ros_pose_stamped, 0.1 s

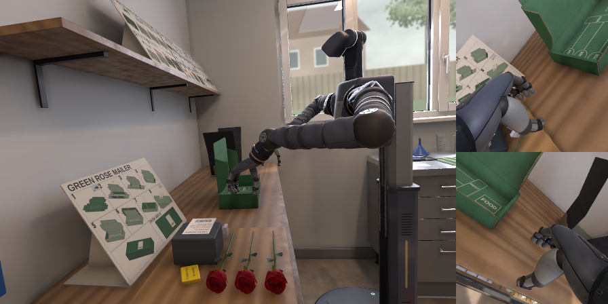R 412 -378 103, 8 0 -100, 100 -1 8, 80, tips 15 -1 124, 21 94 125, 4 94 125, -12 94 122, -28 95 107. L 515 270 127, 7 -3 -100, -90 42 -7, 54, tips 15 -12 124, 21 -81 125, 4 -81 125, -13 -82 122, -28 -84 110. Base. Camera 425 1214 393, 15 -98 -13, -99 -14 -8
right_pose: {position: {x: 0.4120, y: -0.3776, z: 0.1034}, orientation: {x: 0.709, y: 0.704, z: 0.030, w: 0.029}}
right_gripper: {position: 0.0799}
right_thumb: {thumb_x: 0.0149, thumb_y: -0.0008, thumb_z: 0.1244}
right_index: {index_x: 0.0208, index_y: 0.0938, index_z: 0.1255}
right_middle: {middle_x: 0.0038, middle_y: 0.0943, middle_z: 0.1254}
right_ring: {ring_x: -0.0124, ring_y: 0.0943, ring_z: 0.1220}
right_little: {little_x: -0.0281, little_y: 0.0951, little_z: 0.1070}
left_pose: {position: {x: 0.5154, y: 0.2697, z: 0.1272}, orientation: {x: -0.536, y: 0.843, z: -0.031, w: 0.019}}
left_gripper: {position: 0.0543}
left_thumb: {thumb_x: 0.0152, thumb_y: -0.0121, thumb_z: 0.1239}
left_index: {index_x: 0.0207, index_y: -0.0815, index_z: 0.1253}
left_middle: {middle_x: 0.0043, middle_y: -0.0813, middle_z: 0.1251}
left_ring: {ring_x: -0.0126, ring_y: -0.0817, ring_z: 0.1216}
left_little: {little_x: -0.0276, little_y: -0.0837, little_z: 0.1096}
base: {forward: 0.0000, left: 0.0000, turn_left: 0.000}

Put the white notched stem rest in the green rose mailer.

right_pose: {position: {x: 0.4117, y: -0.3776, z: 0.1034}, orientation: {x: 0.709, y: 0.704, z: 0.030, w: 0.029}}
right_gripper: {position: 0.0800}
right_thumb: {thumb_x: 0.0150, thumb_y: -0.0003, thumb_z: 0.1244}
right_index: {index_x: 0.0208, index_y: 0.0940, index_z: 0.1254}
right_middle: {middle_x: 0.0038, middle_y: 0.0945, middle_z: 0.1254}
right_ring: {ring_x: -0.0124, ring_y: 0.0945, ring_z: 0.1219}
right_little: {little_x: -0.0282, little_y: 0.0953, little_z: 0.1070}
left_pose: {position: {x: 0.5150, y: 0.2693, z: 0.1273}, orientation: {x: -0.536, y: 0.843, z: -0.031, w: 0.019}}
left_gripper: {position: 0.0541}
left_index: {index_x: 0.0207, index_y: -0.0816, index_z: 0.1253}
left_ring: {ring_x: -0.0126, ring_y: -0.0819, ring_z: 0.1216}
left_little: {little_x: -0.0275, little_y: -0.0837, little_z: 0.1096}
base: {forward: 0.0483, left: 0.0000, turn_left: 0.001}
